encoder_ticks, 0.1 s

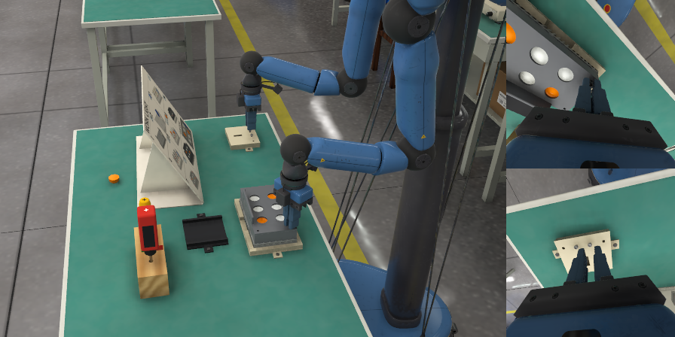R joints 13 -4 107 0 -103 -22, 402 -291 67, 0 0 -100, -16 99 0, 17. L joints 8 -18 122 0 -104 30, 319 252 82, 0 0 -100, -63 78 0, 8. Torso joints 756. Base. Camera 486 1501 1089, -4 -83 -56, -100 5 1
2199,2003,3265,2049,879,1794,17,2145,1844,3437,2046,864,2394,8,756,0,0,2048

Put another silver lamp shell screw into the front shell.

2204,1995,3231,2049,920,1789,17,2145,1844,3437,2046,864,2394,0,756,0,0,2048
